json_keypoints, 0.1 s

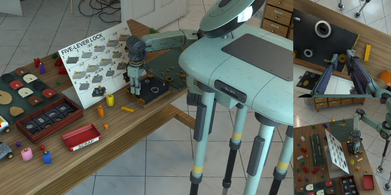R 572 48 865, 0 0 -100, -36 93 0, 23. Base. Camera -488 1015 1960, 56 -54 -63, -70 -71 0
{"arm": {"points": [572.0, 48.5, 984.7, 579.6, 28.2, 864.8, 564.5, 68.0, 864.6]}, "base": [0.0, 0.0, 0.000]}

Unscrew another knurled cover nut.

{"arm": {"points": [571.4, 49.5, 984.7, 583.2, 36.8, 864.7, 560.0, 61.3, 864.6]}, "base": [-0.1, -0.1, 0.000]}
